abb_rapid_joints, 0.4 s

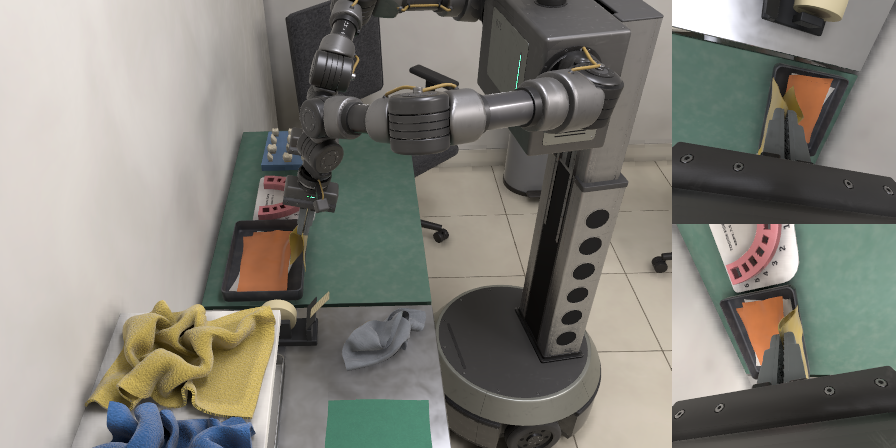R joints 102 -5 -116 75 -67 4 90, 600 -7 194, 24 -4 -97, -96 14 -24, 3. L joints 101 22 -114 87 -62 0 -124, 628 185 193, 23 -5 -97, 96 -15 24, 2. Torso joints 761. Base. Camera 673 1298 1096, -8 -77 -63, -99 14 -5
T_ROB_R: MoveAbsJ [101.5,-5.2,-115.7,75.5,-66.9,3.7,90.2], vmax, fine, tool0;
T_ROB_R: g_MoveTo 3.3;
T_ROB_L: MoveAbsJ [100.8,22.1,-114.2,87.0,-62.4,-0.1,-123.5], vmax, fine, tool0;
T_ROB_L: g_MoveTo 2.4;
Set_torso [760.8];
Set_base [0.0,0.0,0.0];

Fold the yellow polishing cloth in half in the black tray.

T_ROB_R: MoveAbsJ [100.7,-6.8,-119.7,66.9,-63.1,1.3,84.6], vmax, fine, tool0;
T_ROB_R: g_MoveTo 0.0;
T_ROB_L: MoveAbsJ [99.0,19.3,-114.7,77.9,-57.0,-2.5,-128.9], vmax, fine, tool0;
T_ROB_L: g_MoveTo 0.2;
